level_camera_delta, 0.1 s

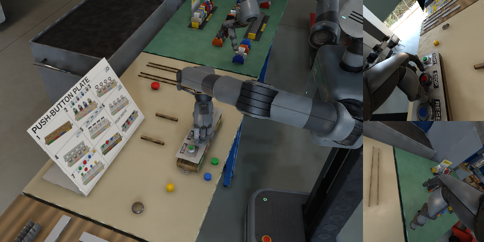R 214 839 1363, 0 100 0, -45 0 89, 96, tips 17 -13 122, 29 106 123, 6 107 125, -18 107 121. L 63 920 847, 0 100 -2, -3 2 100, 26, tips 17 -17 108, 26 -75 109, 6 -43 73, -13 -41 64. Base. Camera 991, 0 71 71, 100 0 0

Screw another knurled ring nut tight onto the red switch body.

R500500500 L500500502500444501501t500501500i500500500m500499501r500501502 B500500500
